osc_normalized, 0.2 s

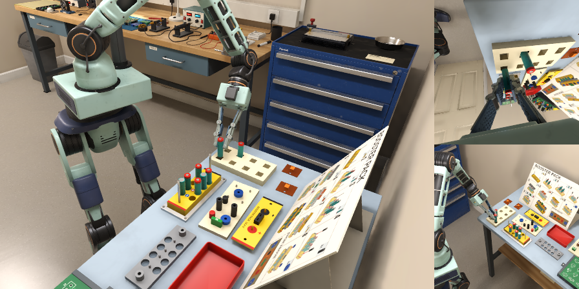R 441 212 923, 35 -60 -72, 87 50 0, 17. Base. Camera 1076 -355 1488, -63 54 -56, 64 77 3

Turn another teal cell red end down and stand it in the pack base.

[0.051, 0.037, 0.166, 0.160, 0.091, -0.019, 0.87, 0.000, 0.000, 0.000]
